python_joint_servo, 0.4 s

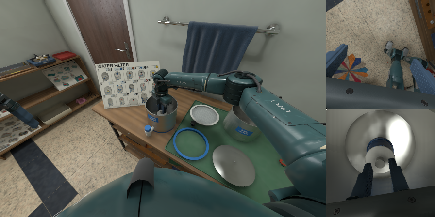R joints 84 14 -97 64 -92 79 106, 557 -67 107, 1 0 -100, -82 -57 -1, 29. L joints 108 84 -89 116 -80 106 -137, 351 398 304, 1 0 -100, 18 -98 0, 110. Torso joints 433. Base. Head -8 45. Camera 110 -11 564, 70 -10 -70, -14 -99 0
right.servo_j([1.458, 0.236, -1.696, 1.113, -1.612, 1.384, 1.857])
right.gripper.move(0.029)
left.servo_j([1.893, 1.474, -1.556, 2.018, -1.400, 1.854, -2.394])
left.gripper.move(0.110)
torso.move(0.433)
base.move(0.000, 0.000, 0.000)
head.move(-0.140, 0.779)

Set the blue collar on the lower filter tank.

right.servo_j([1.580, 0.433, -1.648, 1.404, -1.553, 1.499, 1.737])
right.gripper.move(0.030)
head.move(-0.139, 0.780)
